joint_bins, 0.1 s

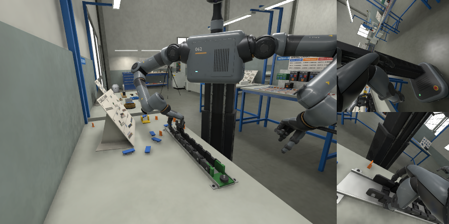R joints -3 76 -49 121 -87 62 78, 170 -177 46, -8 2 -100, -62 79 7, 35, tips 17 10 124, 26 77 124, 6 45 63, -14 43 56. L joints -11 89 -21 123 115 -87 -156, 237 329 93, -3 -42 -91, 98 15 -10, 54, tips 17 1 123, 28 -94 125, 6 -44 75, -13 -40 66. Torso joints 788. Base. Camera 992 230 410, -84 -47 -27, -48 87 -3

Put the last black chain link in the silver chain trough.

128 127 128 127 129 129 127 53 128 128 128 128 128 128 128 128 128 128 128 128 128 128 128 128 128 128 128 144 128 128 128 128 128 128 128 128 128 128 128 128 128 128 128 128
